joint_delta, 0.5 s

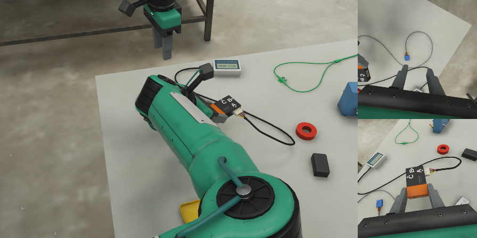R joints 96 -8 -109 88 -137 67 97, 610 231 103, 73 24 -64, 32 -95 0, 44. L joints 123 66 -121 107 102 -86 45, 535 409 179, 0 0 -100, -15 99 0, 42. Torso joints 584. Camera 334 -309 719, 22 64 -73, 95 -32 1

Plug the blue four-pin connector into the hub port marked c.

R569694449642567142191490 L388417458465455649671500 T501
